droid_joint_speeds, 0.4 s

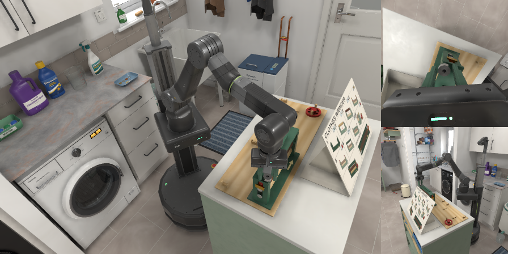R joints -20 47 56 0 77 51, 668 156 189, 0 1 -100, -52 -86 -1, 38. Torso joints 494. Base. Camera 1128 -175 937, -74 15 -66, 33 93 -15

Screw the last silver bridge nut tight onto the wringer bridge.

[0.00, 0.00, 0.00, -0.01, 0.00, -2.01, 0.66, 0.000, 0.000, 0.000, 0.000]
